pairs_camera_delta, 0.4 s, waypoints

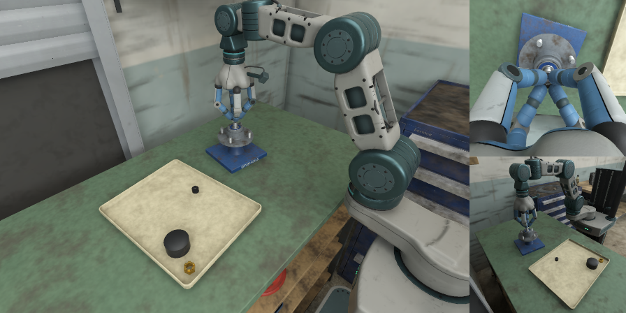R 1 -129 795, 2 80 60, -99 9 -10, 10, tips 0 -14 155, 15 0 156, 0 15 155, -15 0 155. Base. Camera 525, -2 -80 -60

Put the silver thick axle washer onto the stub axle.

position x=+0 y=+4 z=+3 grip=-10 thumb thumb_x=+0 thumb_y=+21 thumb_z=-13 index index_x=-32 index_y=+0 index_z=-24 middle middle_x=+0 middle_y=-32 middle_z=-24 ring ring_x=+32 ring_y=+0 ring_z=-24 | base forward=+0 left=+0 turn_left=+0.0
